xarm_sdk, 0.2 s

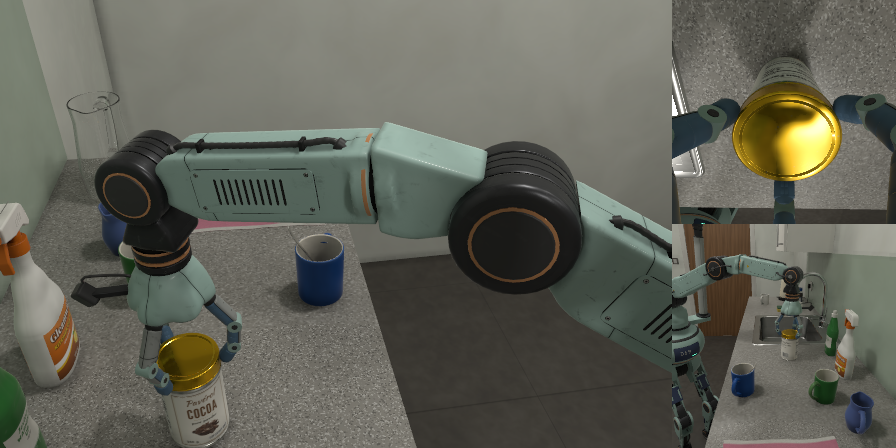R 621 236 131, 0 -1 -100, 28 -96 1, 77, tips 0 -44 146, 42 24 146, -41 24 146. Camera 165 543 672, 49 -67 -56, -81 -59 -1
arm.set_servo_cartesian([620.9, 236.0, 131.1, 179.7, 0.1, 16.5])
arm.set_gripper_position(460)
arm.move_thumb(0.0, -44.1, 145.6)
arm.move_index(41.8, 23.9, 146.3)
arm.move_middle(-40.7, 23.8, 146.1)

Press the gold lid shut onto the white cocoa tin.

arm.set_servo_cartesian([627.4, 238.1, 131.1, 179.7, 0.1, 16.5])
arm.set_gripper_position(373)
arm.move_thumb(0.0, -10.8, 134.6)
arm.move_index(-2.3, -0.8, 126.3)
arm.move_middle(2.2, -0.5, 126.5)
